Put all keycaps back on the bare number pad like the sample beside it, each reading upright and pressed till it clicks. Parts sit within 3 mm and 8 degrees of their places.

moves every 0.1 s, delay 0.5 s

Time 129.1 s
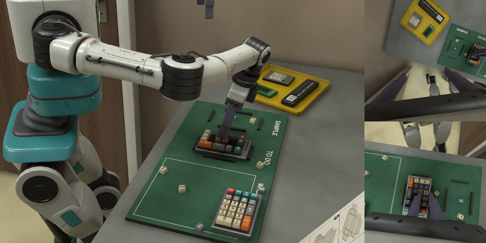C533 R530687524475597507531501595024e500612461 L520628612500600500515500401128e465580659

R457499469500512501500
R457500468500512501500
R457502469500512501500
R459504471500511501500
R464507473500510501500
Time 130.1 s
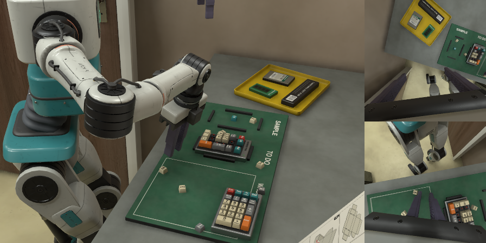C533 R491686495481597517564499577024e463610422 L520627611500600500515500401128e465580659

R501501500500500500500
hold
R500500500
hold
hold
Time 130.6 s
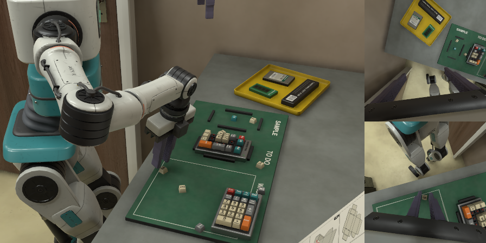C533 R487690493481597517567500574024e459611420 L520627612500600500515500401128e465580659

R500505500
R500510500500500500484
R499508501
R499503501
hold
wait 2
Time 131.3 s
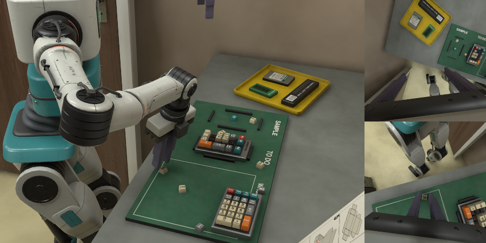C533 R487692492481597517567500574024e459611420 L520627612500600500515500401128e465580659

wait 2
R500494499
R502487500500501500500
R507481505500508500500
R515479511500517500500
R530483521500528500500e518494507
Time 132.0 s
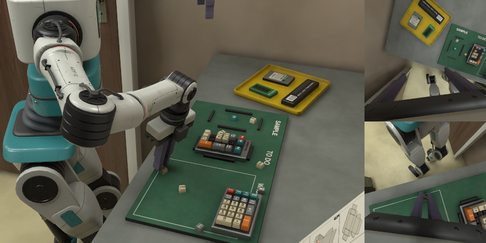C533 R487693493481597517567500574014e459612420 L520627612500600500515500401128e465580659

R544489530500537500500
R550495533500541500500
R550499533501541500500
R549500531501539499500
R546500529500535499500
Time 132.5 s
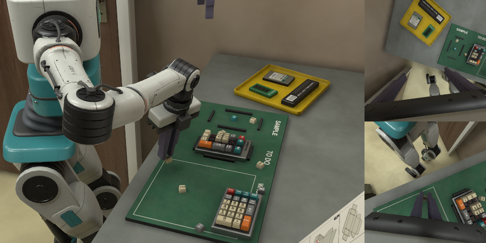C533 R494684498486597521583500555014e462610421 L520627611500600500515500401128e465580659

R536500522500527499500
R524501515500518499500e515498514
R512502507501510499500e506498506
R504503502
R500503500500500499500
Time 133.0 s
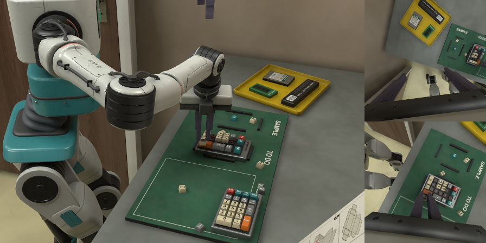C533 R520683515502597525599501486014e481610433 L520627611500600500515500401128e465580659

R499502499
hold
R500501500
hold
R500500500
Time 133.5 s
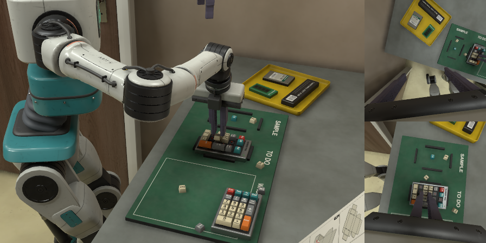C533 R527684519508597525595500469014e485609437 L520627611500600500515500401128e465580659

R500500500
R500504500
R500508500
R500508500
R500507500
R500507500
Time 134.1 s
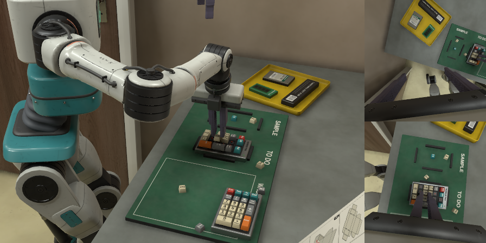C533 R527684519508597524595500469014e485609437 L520627612500600500515500401128e465580659

R500508500
R500510500
R500512500
R500512500
R500512500
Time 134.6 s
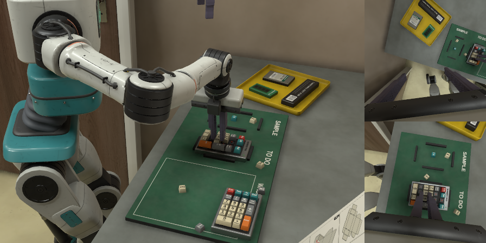C533 R527688519508597525595500469014e485611437 L520627612500600500515500401128e465580659

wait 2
R500506500
R500502500500499501510
R500500500
R500500500500500500500
hold
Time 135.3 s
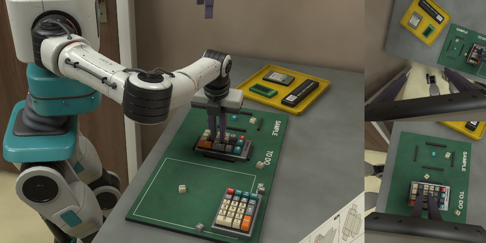C533 R527688519508597524595500469014e485611438 L519627612500600500515500401128e465580659

hold
hold
hold
hold
R500496500
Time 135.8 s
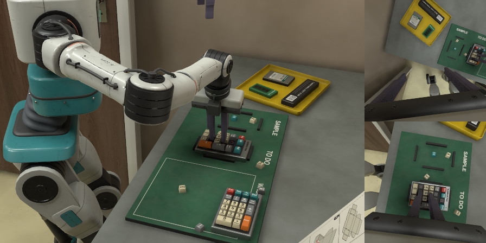C533 R527688519508597524595500469024e485611438 L520627612500600500515500401128e465580659

R502493499500501500500
R512492493500504500500
R523493485500508500500
R536496476500513500500
R545499469500518500500
R547503468500519500500
R543507471500517499500e506499506
R531512479500513499500
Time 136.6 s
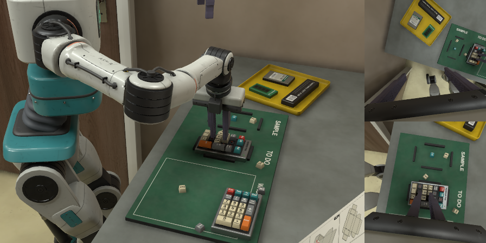C533 R530685516509597524594500465024e484610437 L520627612500600500515500401128e465580659

R519514488499509499500
R508511495
R502505499500501499500
hold
hold
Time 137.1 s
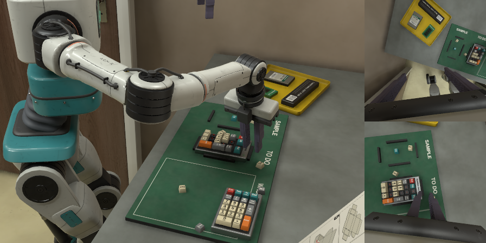C533 R553687501515597521579501439024e486611439 L520627611500600500515500401128e465580659

hold
R500505500
R499510500500501500484
R499509500
hold
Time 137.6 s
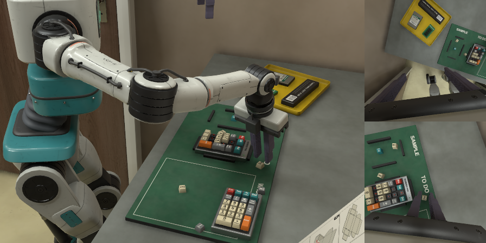C533 R556691499517597520575500434024e487612439 L520627612500600500515500401128e465580659

hold
hold
hold
hold
hold
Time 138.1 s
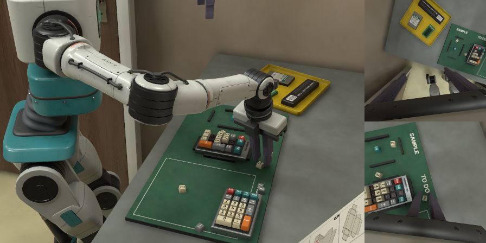C533 R556694499517597520575500434024e487613440 L520627611500600500515500401128e465580659

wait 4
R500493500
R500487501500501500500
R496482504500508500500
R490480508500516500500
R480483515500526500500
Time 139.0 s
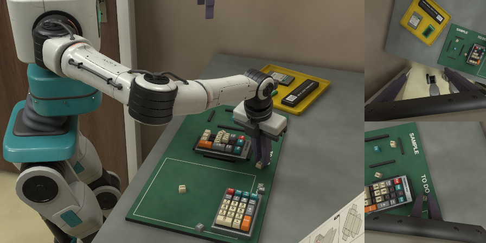C533 R556694499517597519575500434014e487613440 L520627612500600500515500401128e465580659

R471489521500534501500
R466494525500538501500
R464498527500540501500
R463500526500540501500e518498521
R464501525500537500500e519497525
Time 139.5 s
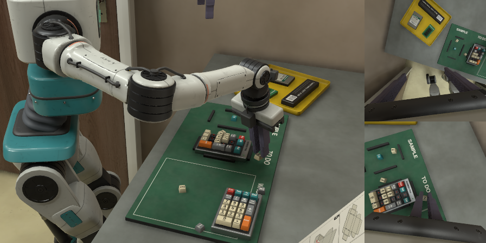C533 R553685501521596516562500422015e485609438 L520627612500600500515500401128e465580659

R470500521500530500500
R478500516500522501500
R488502509501512501500
R495504503
R499503500
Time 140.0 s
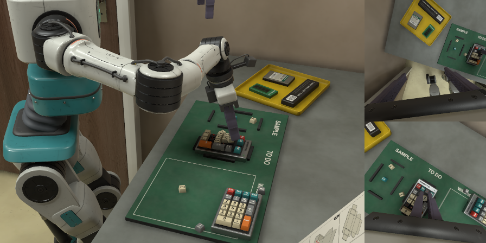C533 R534683515526597499496500400014e493608447 L520627612500600500515500401128e465580659

R500502500
R500501500500501500500
hold
hold
R500504500
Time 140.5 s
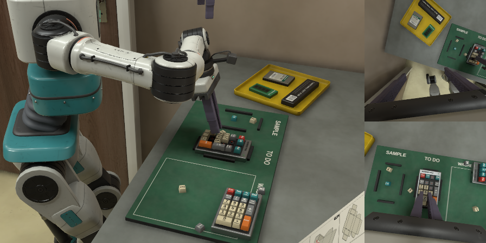C533 R526684521524597492469500405014e496609453 L520627611500600500515500401128e465580659

R500509500
R500509500
R500507500
R500507500
R500507500
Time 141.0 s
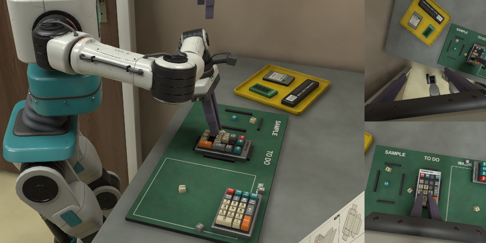C533 R526684521524597492469500405014e496609453 L520627612500600500515500401128e465580659

R500510500
R500512500
R499513500
hold
hold
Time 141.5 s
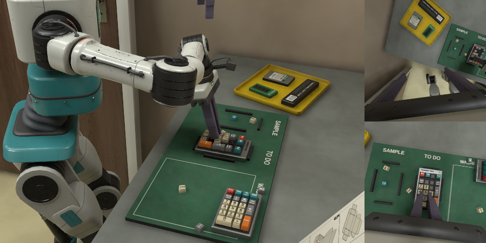C533 R526688521525597492469500405014e496611453 L520627612500600500515500401128e465580659

hold
R499506500
R499502500500500501510
R499500500
hold
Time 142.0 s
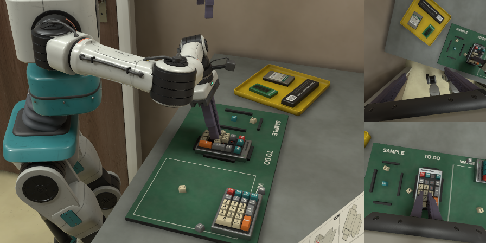C533 R526688521525596492469500405014e497611453 L519627612500600500515500401128e465580659

hold
hold
hold
hold
hold
R501496500
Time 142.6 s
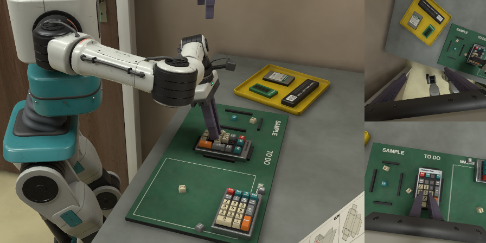C533 R525688521525597492468500405024e497611453 L520627612500600500515500401128e465580659

R501493502
R505492510
R511494520
R518496531e515496532
R522498539500501500500
R524499543
R524500544
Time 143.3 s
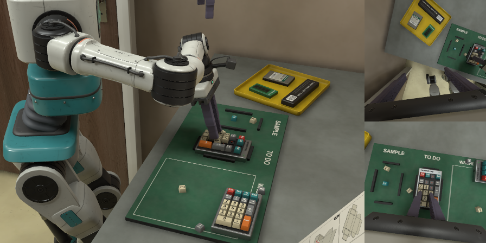C533 R526686522525597492469500405024e497610455 L520627611500600500515500401128e465580659

R523504541
R521508537
R515512527501501499500
R508513515
R504510505
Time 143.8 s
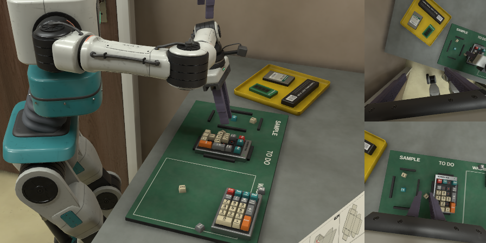C533 R537685541524597491468499405024e505610476 L520627612500600500515500401128e465580659

R502505501
hold
hold
hold
R500506500
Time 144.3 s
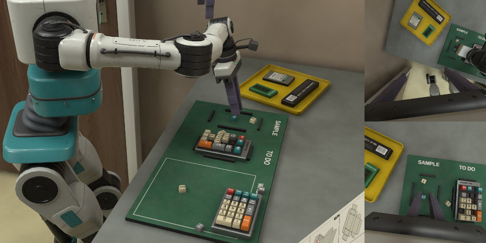C533 R545690555524597491467500406024e507613490 L520627612500600500515500401128e465580659

R501511500500500500484
R501509500
hold
hold
hold
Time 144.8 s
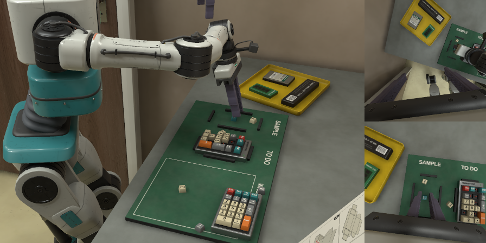C533 R545691555524597492467500406024e506614490 L520627612500600500515500401128e465580659

hold
R500493500
R500487500500498500500
R500482496500491500500
R500481489500482500500
R500484476500470500500
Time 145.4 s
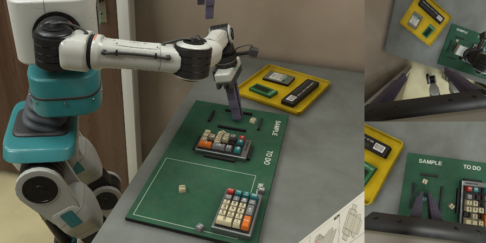C533 R545694555524597492467500406014e506615490 L520627612500600500515500401128e465580659

R499488465500460501500
R497493460500456501500e485492439
R497497459500455500500
R496500459499455500500
R495501458499455501500
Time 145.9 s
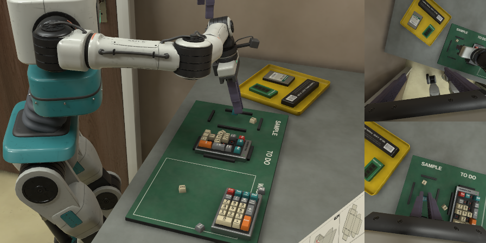C533 R545685550526596498494500400014e506611480 L520628612500600500515500401128e465580659

R495501459500457501500
R496500462500462500500
R497500471500471499500
R497501480499480500500
R498503489499489500500
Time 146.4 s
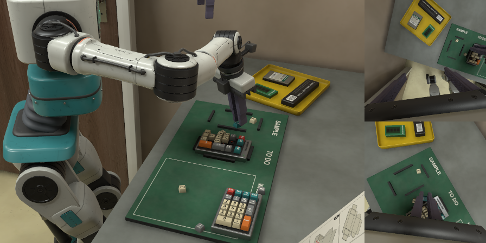C533 R543683528518597518570500429014e495609450 L520628612500600500515500401128e465580659

R500503496
R501503500
hold
R500501500
hold
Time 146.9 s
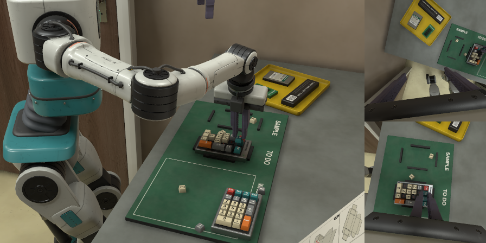C533 R541683514508597525595500469014e487611440 L520627612500600500515500401128e465580659

hold
R500505501
R501509501
R501509501
R500506501
R500506500
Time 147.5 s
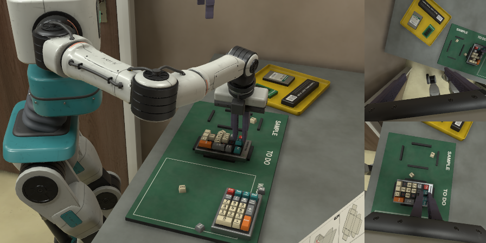C533 R541684514508597525595500469014e487611440 L520627612500600500515500401128e465580659

R500507500
R500510500
R500512500
R500513499
hold
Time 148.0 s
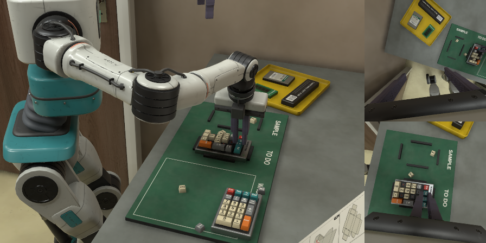C533 R542688514508597525595500469014e488613441 L520627612500600500515500401128e465580659

hold
hold
R500506500
R500502500499500501510e501496501
R500500500
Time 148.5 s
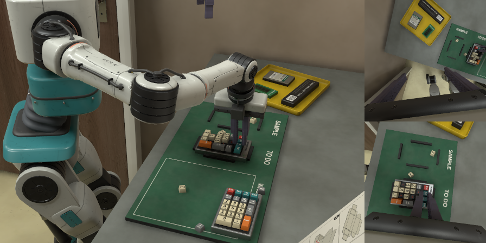C533 R542688514509596525595500469014e488613441 L519627612500600500515500401128e465580659

hold
hold
hold
hold
hold
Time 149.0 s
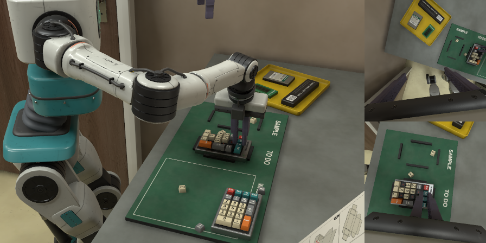C533 R542688514508597525595500469014e488612441 L520627612500600500515500401128e465580659

hold
R500496500500500500497
R499492502500502500500
R495491514500510500500
R490493528500520500500
R487498539500529500500
R485502545500535500500
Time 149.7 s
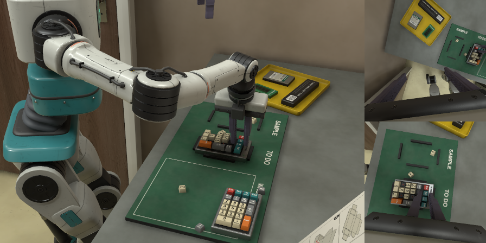C533 R542688514508597524595500469024e488612441 L520627612500600500515500401128e465580659

R487509538500532500500
R491515525501525500500
R495514511501515500500
R498507503
R500502500
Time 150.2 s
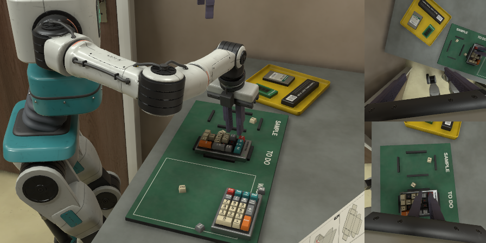C533 R537685527515597520579500439021e494610449 L520627612500600500515500401128e465580659

R500501500
hold
hold
R500506500e501499502
R500511500500500500487
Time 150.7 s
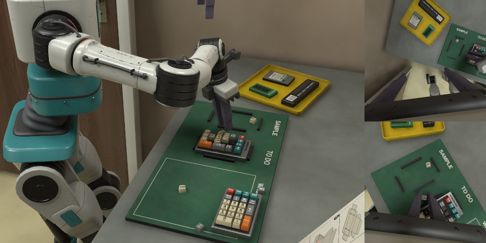C533 R534690537521597515556500417021e498613456 L520627611500600500515500401128e465580659

hold
R500503500
hold
hold
hold
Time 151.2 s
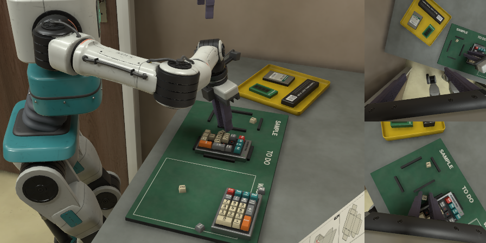C533 R534692537521597515557500418021e498613456 L520628612500600500515500401128e465580659

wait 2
R500494500
R499487499500498500500
R497479495500490500500
R492477488500480500500
R483482474500469500500
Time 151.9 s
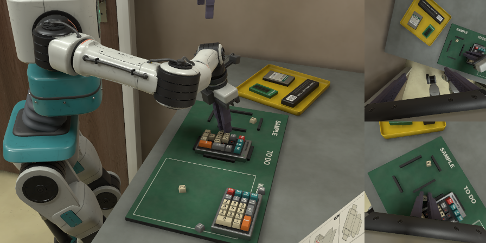C533 R534694537521597515557500418014e498614456 L520627612500600500515500401128e465580659

R475491464500462501500
R477496467500467501500
R484499477500477500500
R492502488499488500500
R497504496
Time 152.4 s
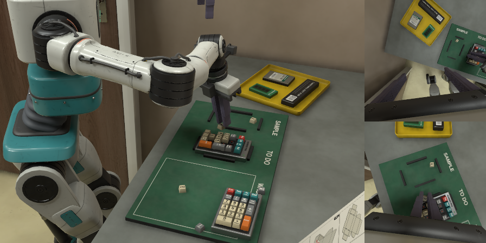C533 R530684531517597520578500437014e493609447 L520628612500600500515500401128e465580659

R500504499
hold
R500501501
hold
hold
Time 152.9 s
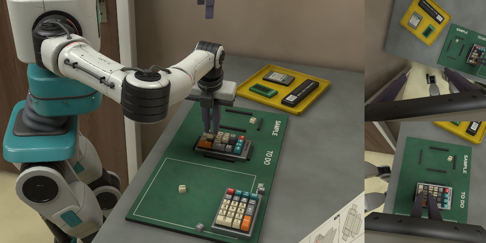C533 R522684520508597525595500469014e484610436 L520627612500600500515500401128e465580659

hold
R500504500
R500508500
R500508500
R500506500500500500510
hold
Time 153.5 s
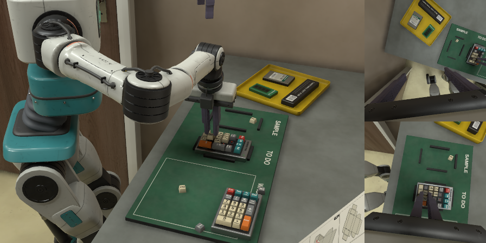C533 R522684520508597524595500469014e484610437 L520627612500600500515500401128e465580659

hold
hold
hold
hold
hold
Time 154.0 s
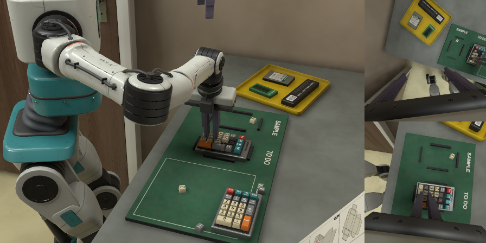C533 R522688520508597524595500469014e484611437 L520627611500600500515500401128e465580659

R500497500
R500494500
hold
hold
hold
R508500497
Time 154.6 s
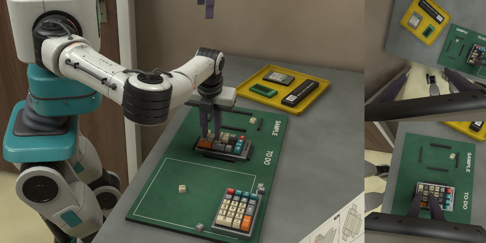C533 R522687520508597524595500469024e484611437 L520627612500600500515500401128e465580659

R515501495e503497503
R511506497
R504510499
R500510500
R499512499
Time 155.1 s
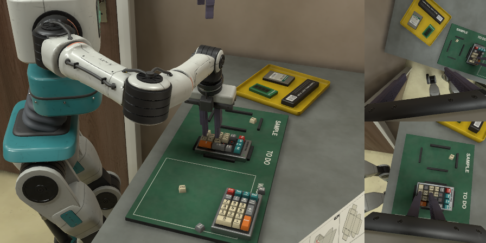C533 R523686520508597524595500469024e484611437 L520627612500600500515500401128e465580659

R499512499
hold
hold
R499502499
R499494497499499500500
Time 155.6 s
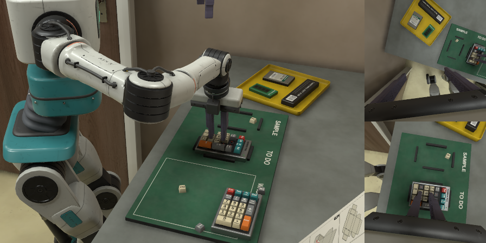C533 R526688519508596525595500469024e485611438 L519627611500600500515500401128e465580659

R497491485500495499500
R494492471500490499500
R490496455500482500500
R488499443500476500500
R487500438500474500500
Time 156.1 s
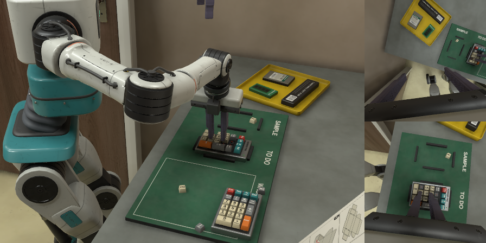C533 R526687518507597524595501470024e485610437 L520628612500600500515500401128e465580659

R486500437500473500500
R486500437499473501500
R487500437499473501500
R487501437499473500500
R486501436499473500500
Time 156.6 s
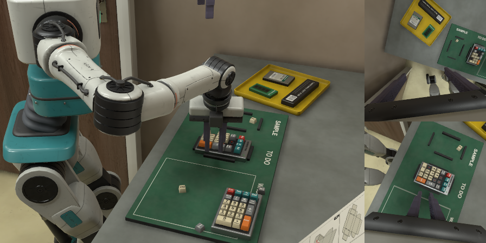C533 R521685493500597526600500504024e467610424 L520627611500600500515500401128e465580659

R487503439499475500500
R489507445499477500500
R493512459499482500500
R496514476499488500500
R498511490
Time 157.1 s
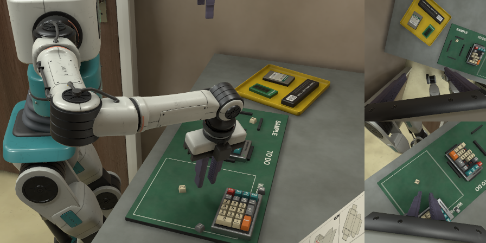C533 R513685459487597522586500551024e452610417 L520627612500600500515500401128e465580659

R500506497499498500500
hold
R501500500500500500500
hold
R500500501
